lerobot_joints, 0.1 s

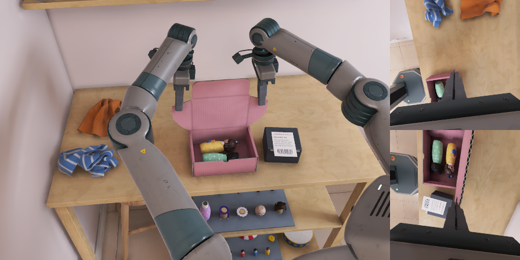R joints 105 -5 -90 39 -83 104 -45, 741 19 995, 0 -9 -100, 100 -2 0, 2. L joints 105 30 -90 62 94 -105 -60, 743 303 997, 0 8 -100, 100 -2 0, 2. Torso joints 561. Base. Camera -142 328 1768, 70 -6 -71, -10 -99 -1
{"right_j1.pos": 105.4, "right_j2.pos": -4.7, "right_j3.pos": -90.5, "right_j4.pos": 39.4, "right_j5.pos": -82.5, "right_j6.pos": 104.0, "right_j7.pos": -44.8, "right_grip.pos": 2, "left_j1.pos": 105.3, "left_j2.pos": 30.3, "left_j3.pos": -90.0, "left_j4.pos": 61.6, "left_j5.pos": 93.6, "left_j6.pos": -105.3, "left_j7.pos": -59.7, "left_grip.pos": 2, "t1.pos": 560.9, "forward.pos": 0.0, "left.pos": 0.0, "turn_left.pos": 0.0}

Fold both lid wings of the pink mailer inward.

{"right_j1.pos": 105.4, "right_j2.pos": -4.7, "right_j3.pos": -90.5, "right_j4.pos": 39.5, "right_j5.pos": -82.5, "right_j6.pos": 104.0, "right_j7.pos": -44.7, "right_grip.pos": 0, "left_j1.pos": 105.4, "left_j2.pos": 30.3, "left_j3.pos": -89.9, "left_j4.pos": 61.6, "left_j5.pos": 93.7, "left_j6.pos": -105.4, "left_j7.pos": -59.7, "left_grip.pos": 0, "t1.pos": 560.9, "forward.pos": 0.1, "left.pos": -0.1, "turn_left.pos": 0.0}
